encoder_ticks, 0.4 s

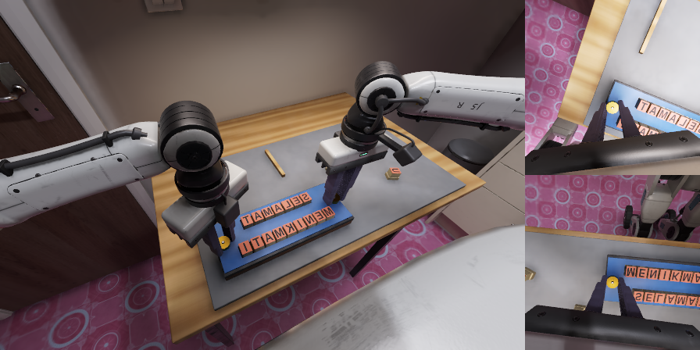R joints 93 77 -93 128 -89 90 -125, 344 -317 59, 0 0 -100, 6 100 0, 25. L joints 84 6 -84 103 85 -97 126, 347 -43 58, 0 0 -100, 50 -87 0, 27. Torso joints 289. Base. Head -25 47. Camera 142 -34 457, 62 -29 -73, -42 -91 0
3109,2920,994,3501,1036,3071,622,25,3002,2120,1096,3222,3017,945,3482,27,289,0,0,2048,1762,2583

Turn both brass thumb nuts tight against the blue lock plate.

3086,2922,1015,3503,1031,3073,1210,0,3013,2123,1084,3222,3026,960,2892,0,290,0,0,2048,1764,2583
